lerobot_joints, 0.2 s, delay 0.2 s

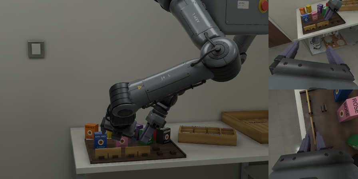R joints 40 13 -93 77 -27 -29 -126, 370 104 85, 17 47 -87, 94 -35 0, 23. L joints -54 -2 47 111 -66 8 155, 146 357 199, 74 -37 -56, -59 -75 -30, 94. Torso joints 657. Base. Camera -947 981 568, 84 -52 -17, -53 -85 1
{"right_j1.pos": 40.1, "right_j2.pos": 13.3, "right_j3.pos": -92.9, "right_j4.pos": 77.0, "right_j5.pos": -27.0, "right_j6.pos": -28.9, "right_j7.pos": -126.4, "right_grip.pos": 24, "left_j1.pos": -54.1, "left_j2.pos": -1.9, "left_j3.pos": 46.9, "left_j4.pos": 110.5, "left_j5.pos": -66.2, "left_j6.pos": 7.6, "left_j7.pos": 154.6, "left_grip.pos": 100, "t1.pos": 656.7, "forward.pos": 0.0, "left.pos": 0.0, "turn_left.pos": 0.0}

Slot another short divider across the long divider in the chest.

{"right_j1.pos": 38.7, "right_j2.pos": 10.9, "right_j3.pos": -94.7, "right_j4.pos": 70.2, "right_j5.pos": -23.4, "right_j6.pos": -25.2, "right_j7.pos": -129.1, "right_grip.pos": 16, "left_j1.pos": -54.1, "left_j2.pos": -2.0, "left_j3.pos": 46.8, "left_j4.pos": 110.5, "left_j5.pos": -66.2, "left_j6.pos": 7.6, "left_j7.pos": 154.6, "left_grip.pos": 100, "t1.pos": 656.7, "forward.pos": 0.1, "left.pos": 0.1, "turn_left.pos": 0.0}
